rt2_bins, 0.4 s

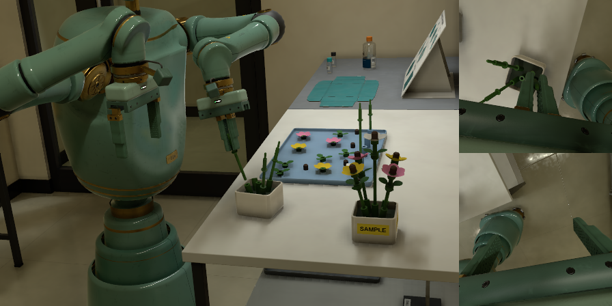R 361 -441 1083, 0 0 -100, 0 -100 0, 110. L 410 -143 978, 23 -16 -96, -97 -9 -22, 8. Base. Camera 1047 -1427 1457, -42 84 -33, 90 42 -8

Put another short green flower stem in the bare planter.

0 128 128 128 128 128 128 0 130 129 118 128 128 128 255 128 128 128
